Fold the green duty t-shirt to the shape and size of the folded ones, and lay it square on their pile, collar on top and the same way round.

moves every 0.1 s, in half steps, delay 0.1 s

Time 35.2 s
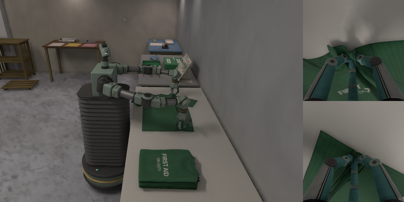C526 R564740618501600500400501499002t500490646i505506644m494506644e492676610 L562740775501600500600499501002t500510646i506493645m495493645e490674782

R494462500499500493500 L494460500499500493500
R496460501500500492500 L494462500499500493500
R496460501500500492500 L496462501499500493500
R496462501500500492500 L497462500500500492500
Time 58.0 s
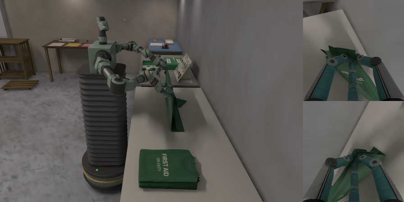C526 R538669616580560501440580499002t500490646i506507645m494507645e447630559 L535669776580560501560420501002t500510646i506493645m495493645e444628830

R460536501500500503500 L459538502500500503500
R460536501500500503500 L460536501500500503500
R460536501500500503500 L457536500501500504500
R459536499501500504500 L459536499501500504500
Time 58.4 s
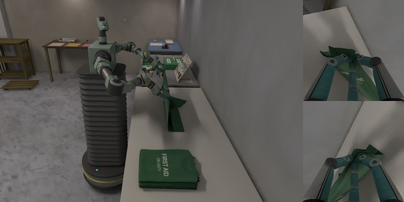C526 R531675616579561501439579499003t500490646i506507645m494507645e444632558 L529675776579562501562421501002t500510646i506493645m495493645e441630831

R457536500500500506500 L460536501
R459536499 L460538501498500504500
R460536501 L459536502
R460536501500500503500 L457536500498500504500
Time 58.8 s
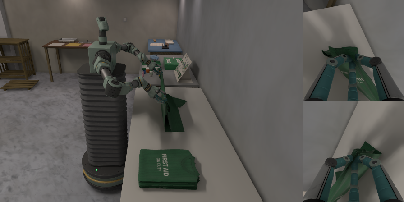C526 R525682616577563501437577499003t500490646i506507645m494507645e440633557 L523682775577563501563423501002t500510646i506493645m495493645e438632832

R460538501 L460536501500500503500
R459538499501500504500 L460538501501500504500
R459538499 L460538501
R459536499500500503500 L460536501501500504500e491506502
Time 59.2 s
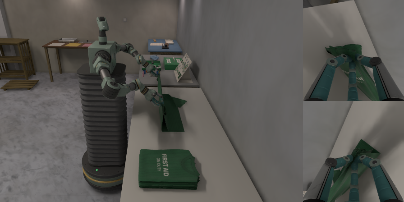C526 R519688616576565501435576499003t500490646i506507645m494507645e437635557 L517688775576565501565424501002t500510646i506493645m495493645e435634833

R460536501500500503500 L460536501
R460536501498500504500 L460536501500500503500
R460536501 L459538499500500503500
R460538501500500503500 L459538499500500503500
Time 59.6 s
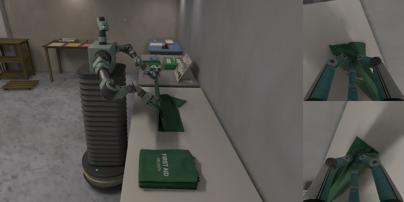C526 R513694616575566501434575499003t500490646i506507645m494507645e435637556 L511694775575566501566425501002t500509646i506493645m495493645e433635833

R459538499501500504500 L460536501500500503500
R460538501 L460536501500500503500
R459536499501500504500 L460536501500500503500
R460538501500500503500 L460538501500500503500
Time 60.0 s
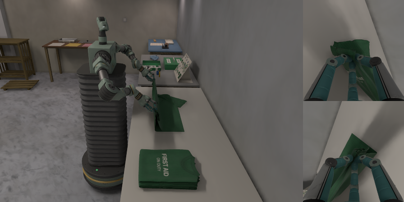C526 R507701616574567501433574499003t500490646i506507645m494507645e432639556 L505701775574568501568426501002t500509646i506493645m495493645e431637833

R460536501500500503500 L460538501501500504500
R460538501500500503500 L460538501
R460538501500500503500 L460538501501500504500
R459538499500500503500 L459538502498500504500
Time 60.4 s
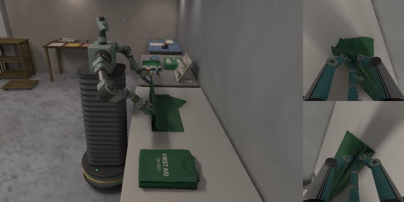C526 R501707616573569502431573499003t500490646i506507645m494507645e430641556 L499707775572569501569428501002t500509646i506493645m495493645e429640833

R459538499498500504500 L460538501
R460536501 L460538501500500503500
R460536501500500503500 L460538501500500503500
R460538501501500504500 L460536501501500504500
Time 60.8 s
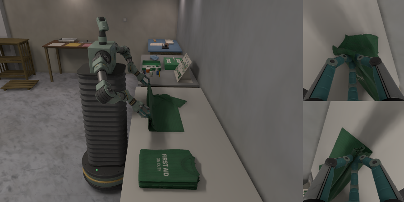C526 R495714616571570501430571498003t500490646i506507645m494507645e428643556 L493714775571570501570429501002t500509646i506493645m495493645e427642833

R460538501 L460536501
R460538501501500504500e496512504 L460538501500500503500
R462538499 L460538501500500503500
R462538499500500503500 L460538501
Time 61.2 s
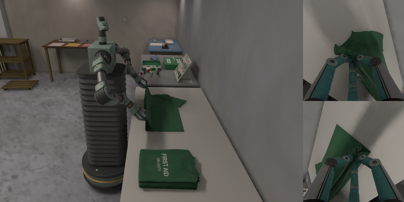C526 R489720616570572502428570499003t500490646i506507645m494507645e426645556 L487720775570572501572430501002t500509646i506493645m495493645e425645833

R462538499500500503500 L460538501500500503500
R459538499498500504500 L460538501500500503500
R460536501 L460538501501500504500
R463534501500500503500 L465534499
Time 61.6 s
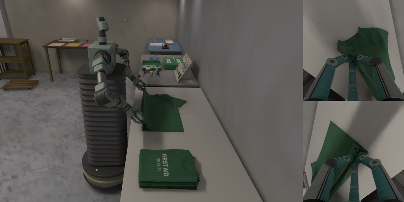C526 R483727615569573501427569499003t500490646i506507645m494507645e425648557 L481727775569573501573431501002t500509646i506493645m495493645e423648832

R469530501 L467528500500500503500
R473524500500500503500 L474522501
R480516499 L480516502
L487510501
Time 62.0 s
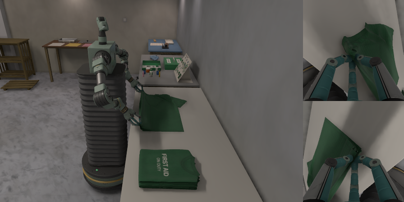C526 R478732615568574501426568499003t500490646i506507645m494507645e424650558 L476732775567574501574433501002t500509646i506493645m495493645e422650831

hold
R497500500
hold
hold
hold
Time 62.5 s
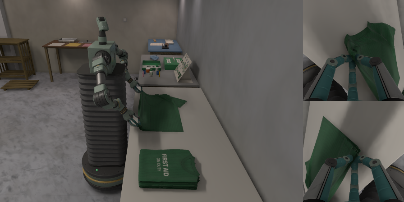C526 R477733615567574501426567498003t500490646i506507645m494507645e423651558 L475733775567574501574433501002t500509646i506493645m495493645e422650831

hold
hold
L500498500
R500498500
hold
hold
L499498501
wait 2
R496500498 L496500501
R493502498 L493502501e507500499
R489506499 L490506501
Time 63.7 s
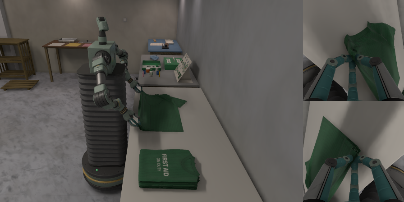C526 R477733615567574501426567498003t500490646i506507645m494507645e423651558 L475733775567574501574433501002t500509646i506493645m495493645e422650831

R486510499500500497500 L487510501
R482512500 L482512500500500497500
R479514500502500496500 L479514500
R476514500 L476516500499500496500
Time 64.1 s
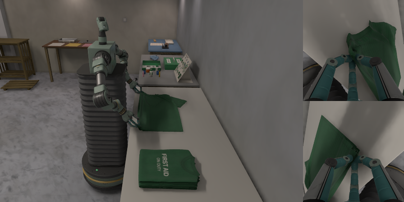C526 R475735615568573501427568499003t500490646i506507645m494507645e422652558 L473735775568573501573432501002t500509646i506493645m495493645e422652831

R474516501499500496500 L476514500
R473514500499500496500 L474514501500500494500
R473514500 L474512501
R475512499500500497500 L476512500
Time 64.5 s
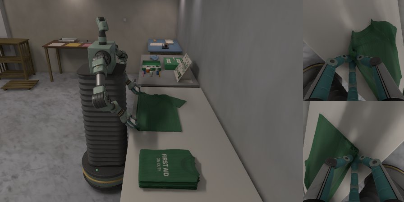C526 R471738615570572501428570499003t500490646i506507645m494507645e420654559 L469738775570572501572430501002t500509646i506493645m495493645e420654830

R479508500500500497500 L476510500500500497500
R482506500 L482506500
R486504499500500497500 L484504501
hold
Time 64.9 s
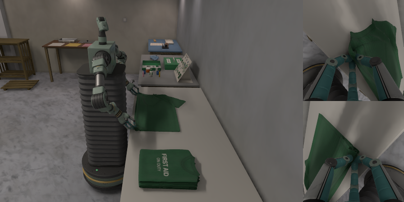C526 R468739615571571501429571499003t500490646i506507645m494507645e419655559 L466739775571571501571429501002t500509646i506493645m495493645e419655830

R494500500
hold
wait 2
Lt500512500i506501502m494500502
Lt500515500
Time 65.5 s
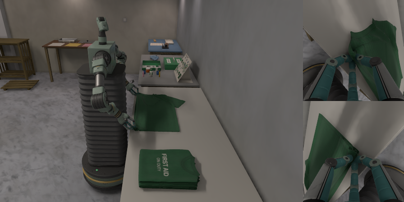C526 R468739615571570501430571499003t500490646i506507645m494507645e419655559 L466740775571571501571429501003t500511646i507493645m494493645e419655830

Lt500516500
Lt500520501
Lt500522500
Lm499500500
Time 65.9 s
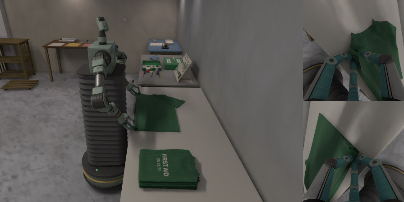C526 R468739615571570501430571499003t500490646i506507645m494507645e419655559 L465740775571571501571429501025t500536647i511494647m489493647e418655830

hold
Lt500503500
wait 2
Rt500486500i506500502m494499502
Rt500484500
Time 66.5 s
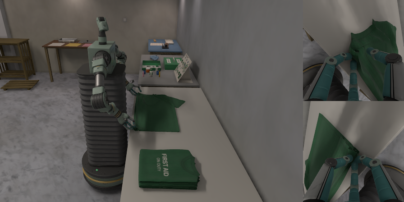C526 R468739615571570501430571499004t500489646i507506645m493507645e419655559 L465740775571571501571429501031t500545646i511494647m488493647e418655830

Rt500483501
Rt500479501
Rt500479500
Rt500484500
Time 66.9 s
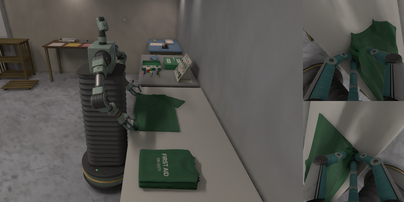C526 R468739615571570501430571499026t500463647i511507646m489506647e419655559 L465740775571571501571429501031t500545646i511494647m488493647e418655830

hold
hold
hold
R487494501 L489494499
R479490500500500503500 L479490500500500503500
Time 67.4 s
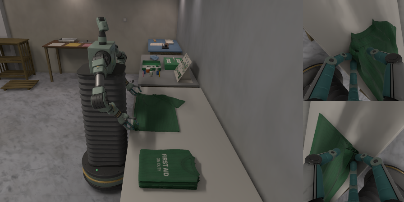C526 R467739615571570501430571499032t500455647i512507647m488506647e418655559 L465739775571571501571429501031t500545646i511494647m488493647e418655830

R469482501500500506500 L469482501
R467474500500500508500 L466474501501498507500
R476460500499500511500 L476460500501498510500
R490446501501500513500 L490446501501500516500
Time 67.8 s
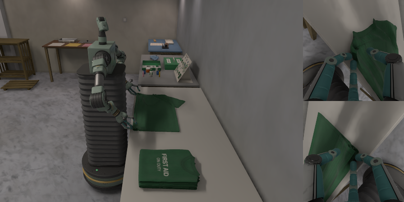C526 R463736615568573501427568499032t500455647i512507647m488506647e417652557 L461736775568573501573432501031t500545646i511494647m488493647e417653831

R503430500501500516500 L503430500499500517500
R511422501500500518500 L511422501500500518500
R513422499500500518500 L513422499499500517500
R511436501501500513500 L510440499
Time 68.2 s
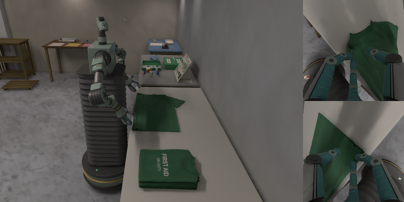C526 R464725615561579501421561499032t500455647i512507647m488506647e418644554 L462725775561580501580439501031t500545646i511494647m488493647e417644834

R506460500 L506462500500500508500
R501480501500500503500
hold
hold
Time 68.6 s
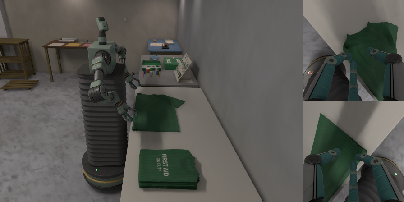C526 R465720615558581501419558499032t500455647i512507647m488506647e418641553 L462721775558582501582442502031t500545646i511494647m488493647e417641835

hold
hold
R511498501500500503500 L513498499
R526498499501500507500 L527498497500502506500
R547496498501500510500 L550496496501502510500
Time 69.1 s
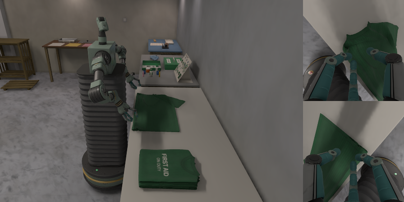C526 R466720615557582501418557499032t500455647i512507647m488506647e419641553 L464721775557582501582443501031t500545646i511494647m488493647e418641835

R564494499501500516500e544494507 L570494494499500514500
R581492500499500520500 L588490491500500518500
R592488501499500523500 L603486489500500521500
R596484500500500524500 L608482486500500524500e584496477
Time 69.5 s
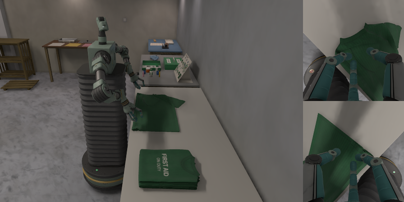C526 R478720615549587500413549498032t500455647i512507647m488506647e427640555 L477720774549587501587451501031t500545646i511494647m488493647e426641834

R595480501502500523500 L607478482499500523500e587494474
R589470504502500520500 L603468478499500520500
R583462503502500517500 L599460473499500514500
R579452505501500516500 L595450469499500511500
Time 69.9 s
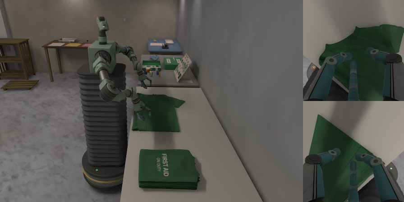C526 R493717616538592501408538499032t500455647i512507647m488506647e437639557 L494717771539592500592461501031t500545646i511494647m488493647e439640830

R576444504499500514500 L593444466499500511500
R573434507501500513500 L590434463499500511500
R570428507501500513500 L589428458499500511500
R569424505501500513500 L588424457499500511500
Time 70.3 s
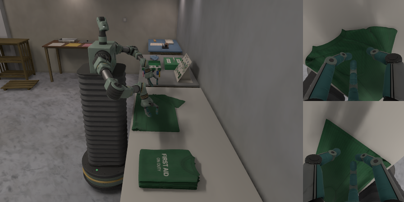C526 R505707617531595501405531498032t500455647i512507647m488506647e446636560 L509707766533594500594467501031t500545646i511494647m488493647e452637824

R569420505499500514500 L586420455499500511500
R569418505499500514500 L585420457501500513500
R568420507499500514500 L583420458502500511500
R568422507499500514500 L583422461501502510500
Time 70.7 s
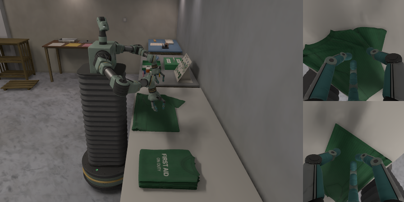C526 R516695617523597500403523498032t500455647i512507647m488506647e456631565 L523695759526596500596474501031t500545646i511494647m488493647e466631815

R569424505502500514500 L583424461501500510500
R569424505502500514500 L583424464500500508500
R569424505501502516500 L583424464500500508500
R568422504499500514500 L581424465500500508500
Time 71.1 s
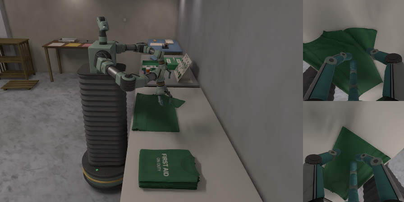C526 R527684618515599501401515499032t500455647i512507647m488506647e465625571 L537684753521598500598479501031t500545646i511494647m488493647e477624805

R568422504499500514500 L581422465501500510500
R568420504499500514500 L579420465501500510500
R565420504499500514500 L577420466500500508500
R559424503501500513500 L568426469500500508500
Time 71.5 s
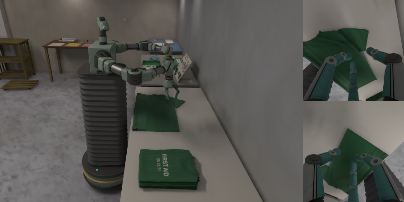C526 R539672619507600500400507499032t500455647i512507647m488506647e475618580 L551672748515599500599485501031t500545646i511494647m488493647e486617792

R552432504499500511500 L560434474498500507500
R541446504500500508500 L545446479500500506500
R530458503498500507500 L532456485
R515474502 L519472491501500501500
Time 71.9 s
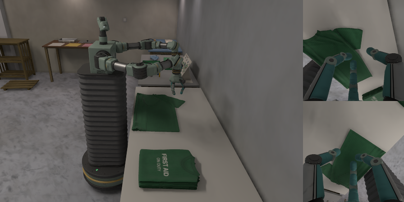C526 R546663619501600500400501499032t500455647i512507647m488506647e482612588 L559663744511599500599489501031t500545646i511494647m488493647e491611780

R507484502
hold
hold
hold
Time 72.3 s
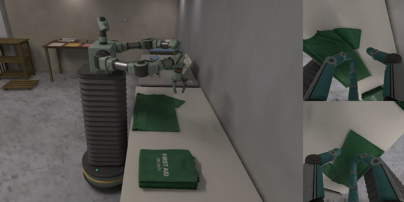C526 R548661619500600500400500499032t500455647i512507647m488506647e483611590 L561661743511599500599489501031t500545646i511494647m488493647e492610777

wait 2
L494498502
R494496502
hold
R494496502
hold
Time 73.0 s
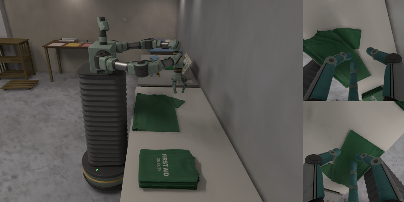C526 R547661620500600500400500499032t500455647i512507647m488506647e483610590 L561661743511599500599489501031t500545646i511494647m488493647e492610778

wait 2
R497502503 L496502501
R497510503e505512509 L496510501e503514489
R497522503e505524509 L496522501e503526489
R496536501e505538509 L496536501e503538489
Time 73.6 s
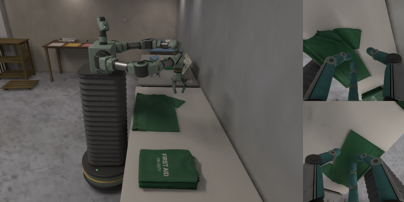C526 R547663620500600500400500499032t500455647i512507647m488506647e483612590 L561663743511599500599489501031t500545646i511494647m488493647e492611778

R497546500e505552509 L496548501e503552489
R497556500e505562509 L497558503e503562489
R497564500e505568509 L497564503e503568489
R497564503e505568509 L497564503e503568489
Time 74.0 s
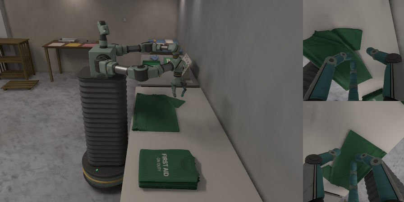C526 R547672620500600500400500499032t500455647i512507647m488506647e483620590 L561672743511599500599489501031t500545646i511494647m488493647e492620778

R497562503e505568509 L496562501e503568489
R497558503e505566509 L496558501e503566489
R496556501e505564509 L496558501e503564489
R496556501e505564509 L496556501e503564489
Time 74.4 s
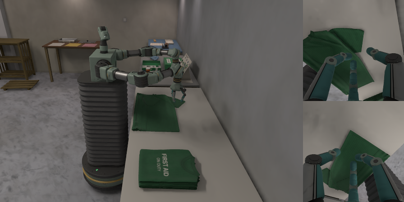C526 R547682620500600500400500499032t500455647i512507647m488506647e483631590 L561682743511599500599489501031t500545646i511494647m488493647e492630778

R496560501e505566509 L496560501e503566489
R499560501e506566510 L497560500e503566489
R499554501e506558510 L497554500e503560489
R499548501e505554509 L497548500e503556489
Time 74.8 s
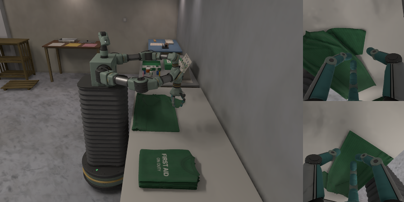C526 R547692620500600500400500499032t500455647i512507647m488506647e483641590 L561692743511599500599489501031t500545646i511494647m488493647e492640778

R496542501e505548509 L496542501e503550489
R496546501e504554507 L496546501e502552490
R496552501e505560509 L497552503e502558490
R497554503e505562509 L497556503e502562490
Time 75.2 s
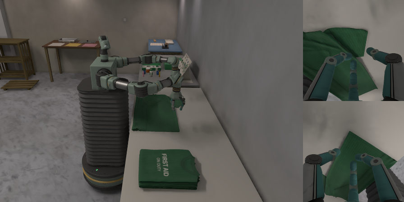C526 R547700620500600500400500499032t500455647i512507647m488506647e483649590 L561700743511599500599489501031t500545646i511494647m488493647e492648778

R499558501e505564509 L497560503e503566489
R499556501e505564509 L496558501e503564489
R497560500e505566509 L496560501e502566490
R496558501e504564507 L496558501e502564490
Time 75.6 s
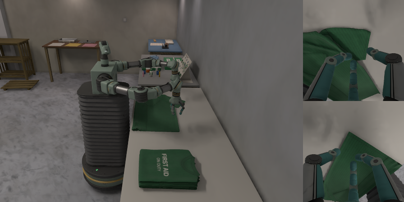C526 R547710620500600500400500499032t500455647i512507647m488506647e483658590 L561710743511599500599489501031t500545646i511494647m488493647e492658778

R496556501e505562509 L496554501e503562489
R497548503e505558509 L497548500e503558489
R499538501e505550509 L497538500e504548486
R499526501e505536509 L497528500e503538489
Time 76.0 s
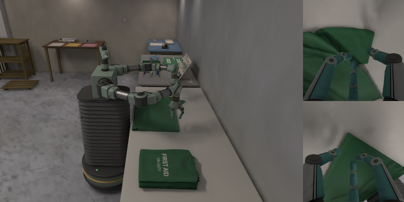C526 R547719620500600500400500499032t500455647i512507647m488506647e483667590 L561719743511599500599489501031t500545646i511494647m488493647e492667778

hold
hold
hold
Lt500509500
Lt500513500
